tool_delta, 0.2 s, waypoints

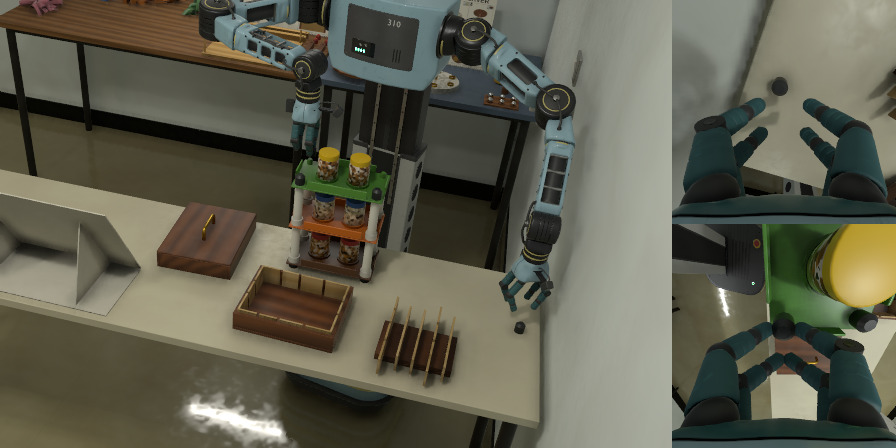R 2 940 1712, 0 100 0, -19 0 -98, 19, tips 19 -18 131, 19 18 131, -19 7 127, -19 -7 127. L 560 1163 1426, -1 100 1, -97 -1 -24, 38, tips 19 27 131, 19 -27 131, -19 -27 131, -19 27 131. Base. Camera 1247, 5 56 82, 100 -9 0

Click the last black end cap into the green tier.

R500500499500500500485t500508497i500485494m500499499r500501499 L501496513500500489500i500501500m500500500r500500500 B499500500
